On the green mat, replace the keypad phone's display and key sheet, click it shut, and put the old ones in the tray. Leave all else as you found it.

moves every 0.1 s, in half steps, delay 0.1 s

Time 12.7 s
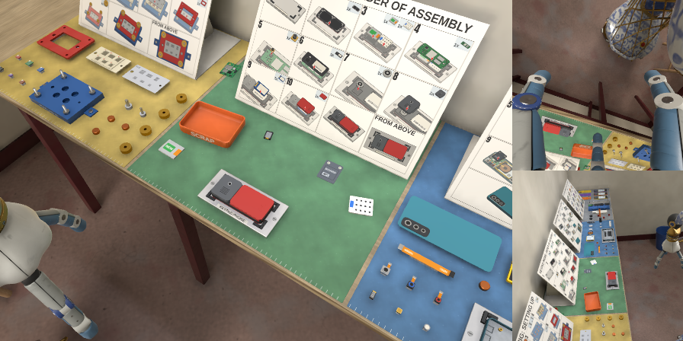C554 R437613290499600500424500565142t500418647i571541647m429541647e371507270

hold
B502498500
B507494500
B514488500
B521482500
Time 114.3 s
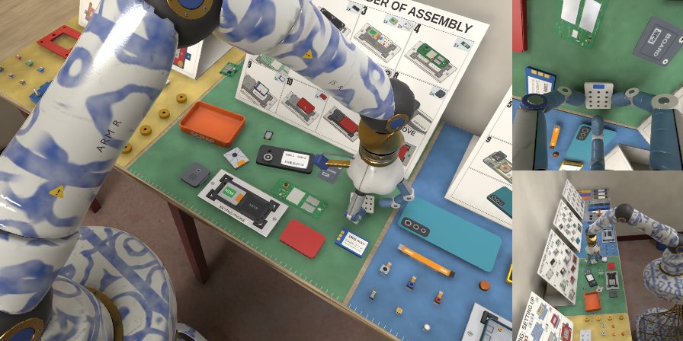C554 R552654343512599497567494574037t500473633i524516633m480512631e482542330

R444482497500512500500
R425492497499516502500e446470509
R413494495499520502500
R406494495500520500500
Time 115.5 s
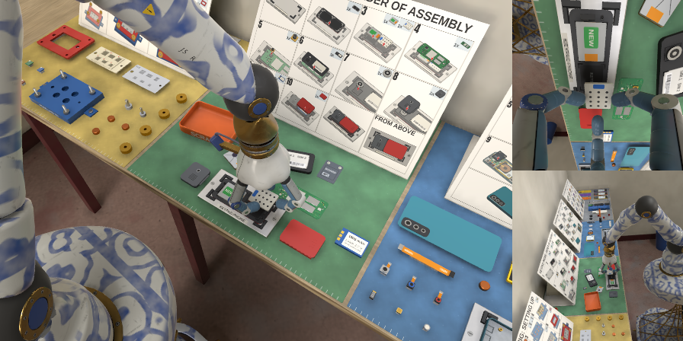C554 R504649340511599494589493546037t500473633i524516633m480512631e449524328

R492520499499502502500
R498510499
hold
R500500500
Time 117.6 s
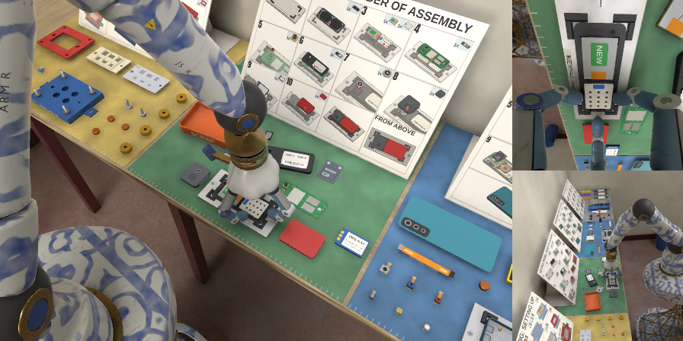C554 R501655340510599493589494545046t500468633i527517634m476514631e451526331

Ri504502502
Ri505503503
hold
Ri505503503
Ri506503503
R500500500
R502490501
R504480501t500498502i509504506m496503504
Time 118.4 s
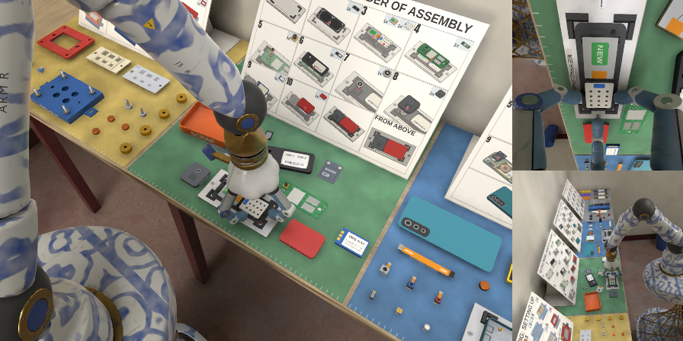C554 R501655340510599494589494545048t500467633i529518635m475514631e451526330

R518470504501500503500i504501503m495503504e496492492
R539468505502502505500i498498499m495503504
R568480511506502508500
R588494514507502511500i496497497
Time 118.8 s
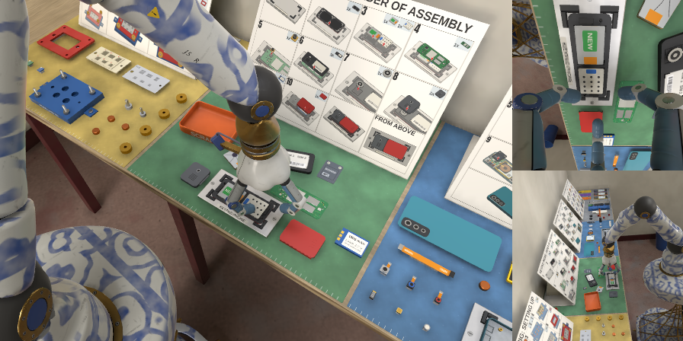C554 R507649341507600495589496545055t500466635i534520638m471517635e451524329

R593502513507502511500t500500501
R578506513506502508500
R552512508505502504500
R526516505
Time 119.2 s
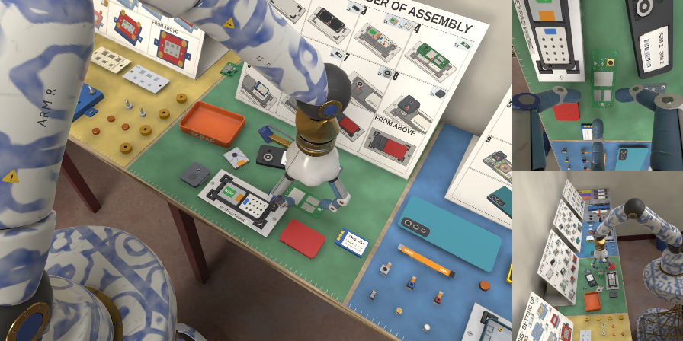C554 R524650344500600499590501543054t500466636i531518636m470518636e465531330

R508512501i499500500
hold
R500500500
hold
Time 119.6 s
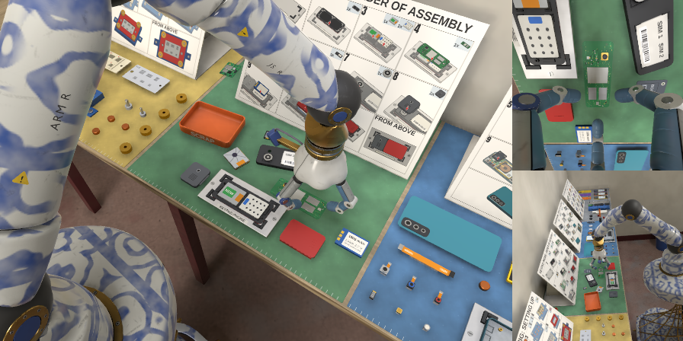C554 R526652345500600500590500543054t500465636i530518636m470518636e469533331

R500500500
R500506500
R500514500
R500520500
R500522500
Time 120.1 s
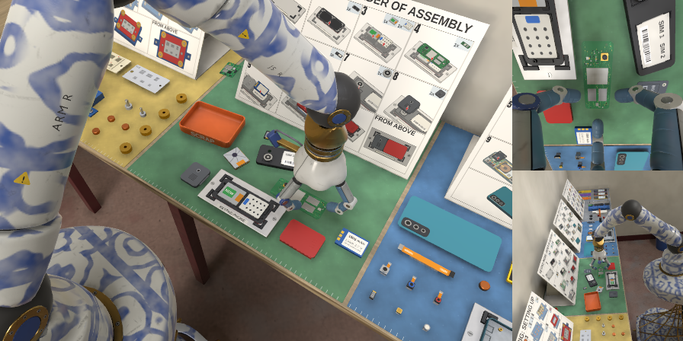C554 R526653345500600500590500543053t500465636i530518636m470518636e470534331

R500520500
R500518500t500501498i498498497m502498497
R500514500t500508497i493495497m507496497
R501510498t500507499i496498499m504498499
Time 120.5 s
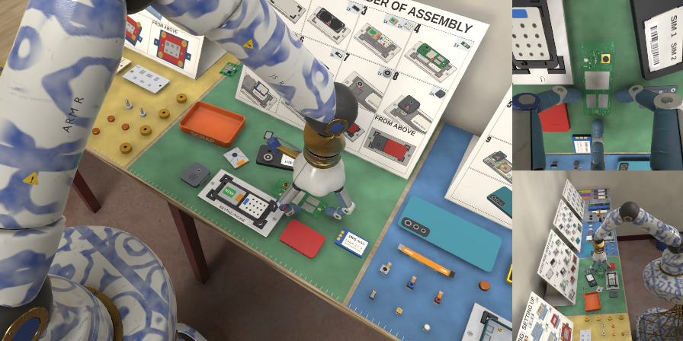C554 R526657345500600500590500543053t500466635i530518636m470517635e471536332

Rt500502500i497499500m502499500
Rt500502500i497498499m503498499
hold
Rt500504498i496497497m504498497
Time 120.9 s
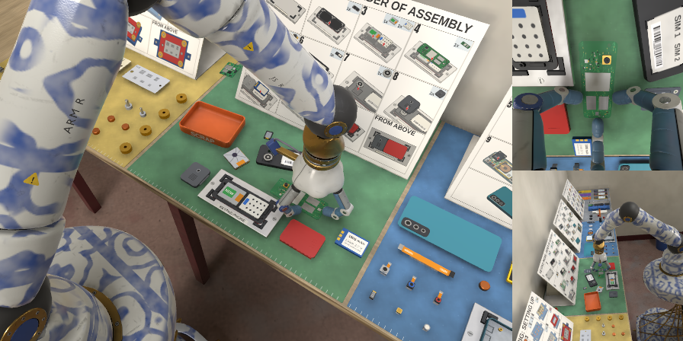C554 R526658345500600500590500543046t500468634i527516634m474515634e472536332

Ri496498497
hold
R502504501500500500500
hold
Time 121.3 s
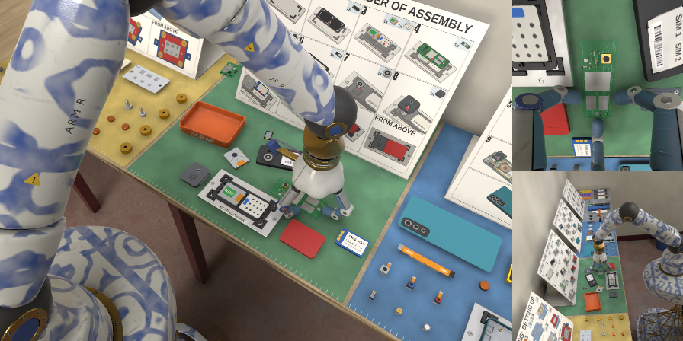C554 R526658345499600500590500543046t500468633i527516633m475515632e472536332

Rm502498499
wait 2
R503494499
R500484500i497496499
R490472499e478484497
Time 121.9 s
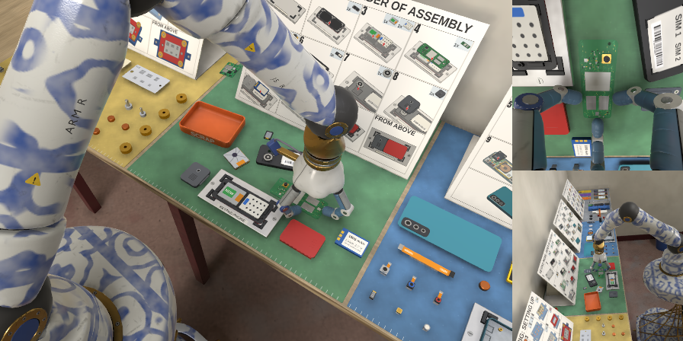C554 R526658345500600500590500543046t500468633i527516633m474515632e472536332

R478464497
R455470495
R436482495
R418490492499498502500
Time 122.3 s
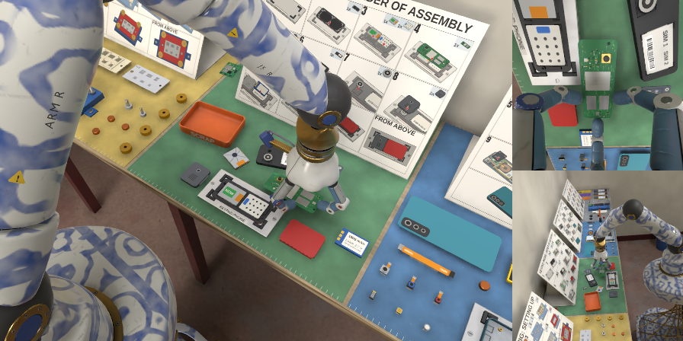C554 R521652344500600500590500543046t500468633i527516633m475515632e466531330

R412494490
R422498492
R439504493
R463512498
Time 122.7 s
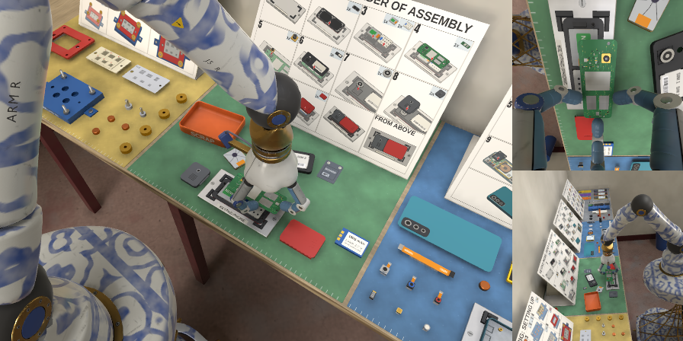C554 R503651342500600500590500544046t500468633i527516633m475515632e455523326

R484516498
R496512499
R498504499
hold
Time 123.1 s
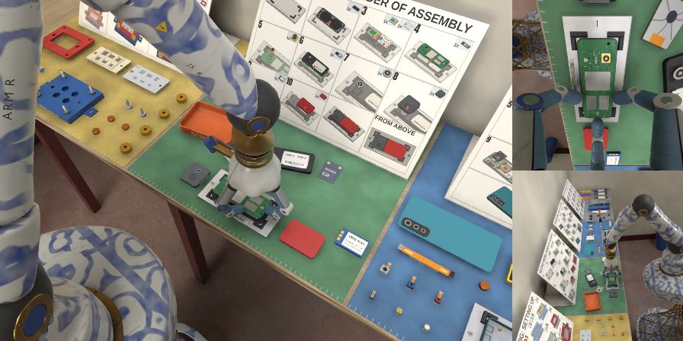C554 R499653342499600500590501544046t500468633i527516633m475515632e455524327

Rt500505498i496495498m501499500
hold
R503504499
R503508499
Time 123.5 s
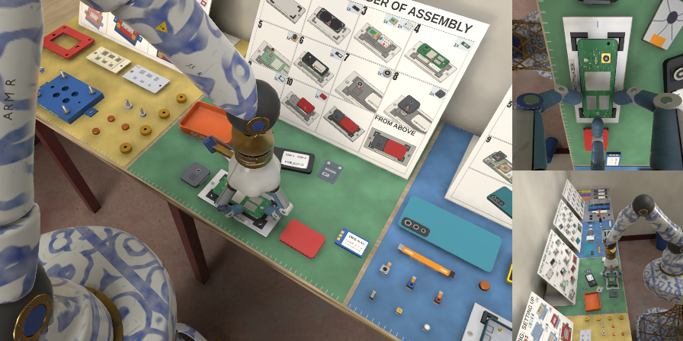C554 R499653342499600500590501544046t500468633i527516633m475515633e455524327

R501508498
R500508500
hold
hold
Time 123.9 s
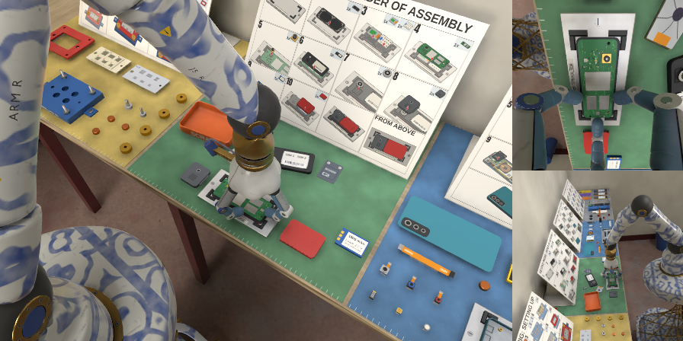C554 R499655342499600500590501544044t500469633i527515633m475515633e456525327

Ri495498498m504498498
hold
hold
R501496498
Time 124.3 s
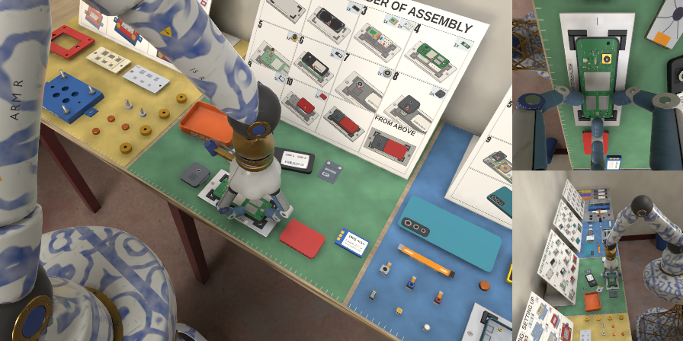C554 R499655342499600500590501544043t500470632i526515633m475514633e457525328

R501492498498502499500
R500490500497502497500
R499492502
R500496500499502497500
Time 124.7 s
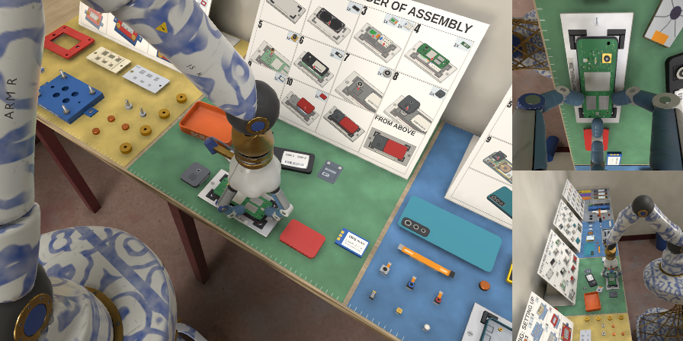C554 R499653342501600499590500543043t500470632i526515633m475514633e454524328

hold
R500498500500500500500
hold
R500500500
R500504500
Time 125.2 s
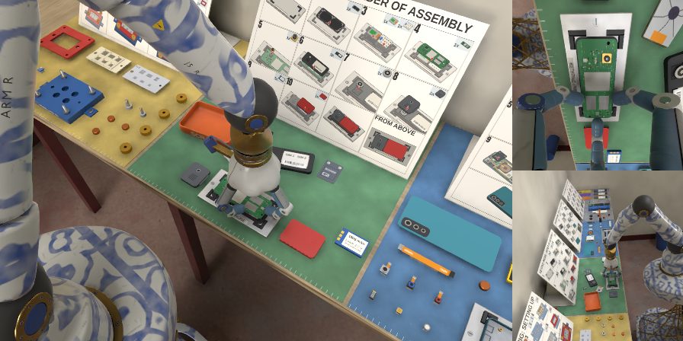C554 R499653342501600499591500542043t500470632i526515633m475514633e454524328

R498508499500498500500
R500508500
R500508500
hold
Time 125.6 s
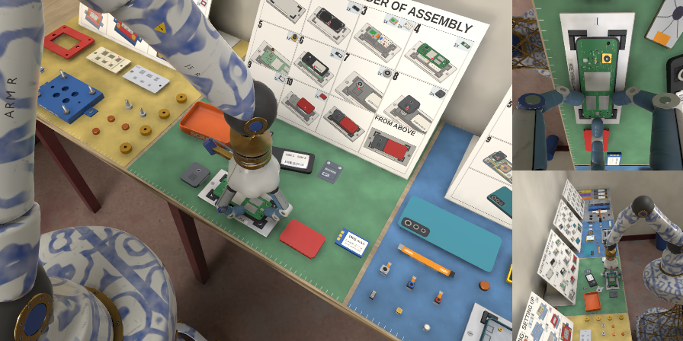C554 R499655342501600499590500543043t500470632i526515633m475514633e455525328

hold
hold
Rt500502499i496498498m503499498
R500498500t500499501i499500501m500500501
R500496500t500496503i503502503m496502503
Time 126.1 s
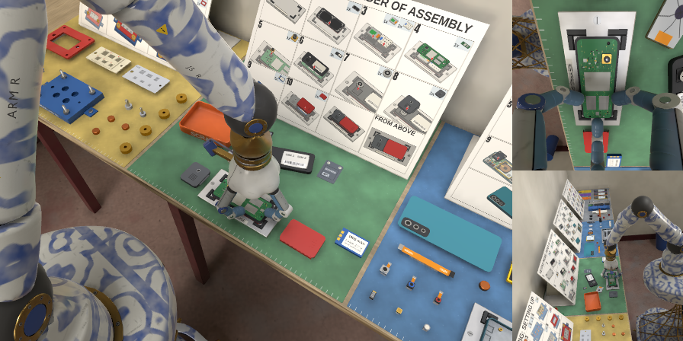C554 R499655342501600499590500543043t500470632i526515633m474514633e455525328

R500494500t500496502i504503503m495503503
Rt500496502i505503503
Rt500498500i503501501m498502501
hold
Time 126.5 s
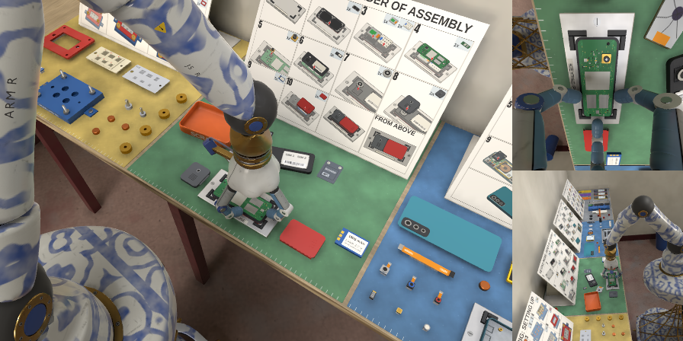C554 R499654342501600499590500543053t500466635i530518636m470517636e455525328

hold
R500490500
R498482499
R493476502496500501500
R483476505491500501500
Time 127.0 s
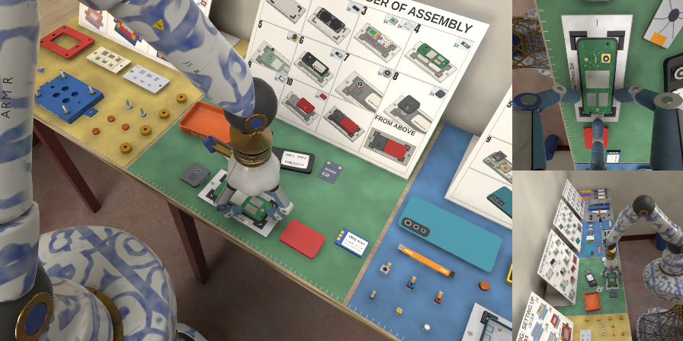C554 R499653342501600499590500543053t500466635i531517636m470518636e454524327

R469480510482500502500
R456484512476500502500e438518533
R453488513474500502500e439522534
R460490511476500502500
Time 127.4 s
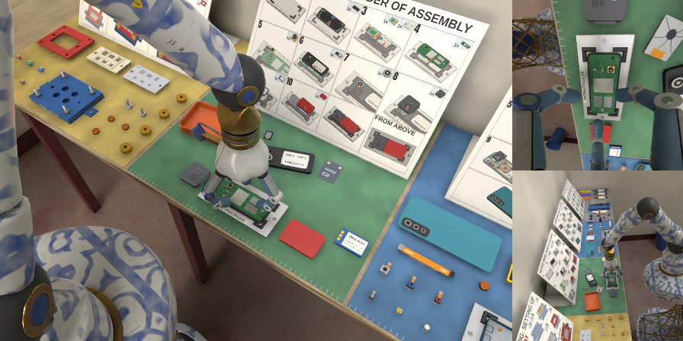C554 R492648344500599485590507543053t500466635i531517636m470518636e441526332

R474498508482500502500t500500501
R485506505490500503500
R493510502
R498512499t500499501
